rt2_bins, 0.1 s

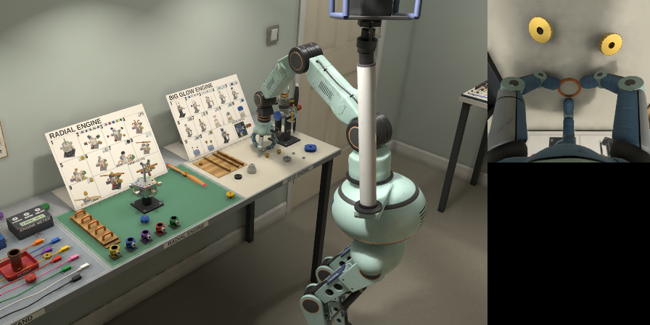R 488 -259 799, 1 0 -100, 74 67 1, 36, tips 0 -23 132, 24 14 132, -24 13 132. Base. Camera -357 1651 1871, 39 -79 -48, -89 -45 2

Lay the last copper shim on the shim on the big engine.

0 128 128 128 128 128 128 201 128 128 128 127 127 128 129 127 128 128 128 128
